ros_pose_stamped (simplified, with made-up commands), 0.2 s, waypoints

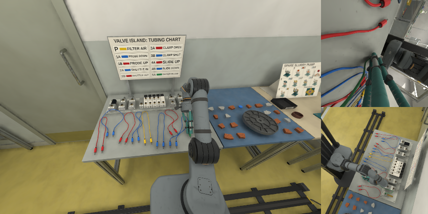R 400 -66 21, -82 4 -57, -33 -85 41, 14. Base. Head -5 44. Camera 22 162 631, 72 -6 -69, -9 -100 0
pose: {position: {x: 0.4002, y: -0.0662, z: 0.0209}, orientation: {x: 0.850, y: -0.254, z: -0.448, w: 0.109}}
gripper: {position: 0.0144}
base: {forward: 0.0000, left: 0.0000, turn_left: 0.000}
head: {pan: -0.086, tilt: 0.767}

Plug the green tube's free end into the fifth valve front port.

pose: {position: {x: 0.4002, y: -0.0657, z: 0.0444}, orientation: {x: 0.856, y: -0.256, z: -0.436, w: 0.107}}
gripper: {position: 0.0000}
